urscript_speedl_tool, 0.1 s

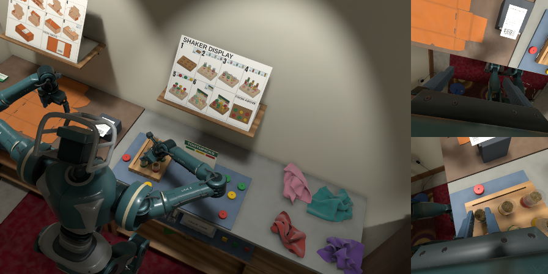R -123 1445 1044, -54 79 29, 47 0 88, 25. L -527 1264 1138, 0 100 0, 92 0 -39, 110. Base. Camera 1566, 9 77 63, 99 -12 0

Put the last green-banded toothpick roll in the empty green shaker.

speedl(in_tool([-0.007, 0.000, 0.008, 0.00, 0.00, 0.00]), a=5) # right
rq_move(210) # right
speedl(in_tool([0.000, 0.000, 0.000, 0.00, 0.00, 0.00]), a=5) # left
rq_move(0) # left
set_base([0.000, 0.000, 0.00])
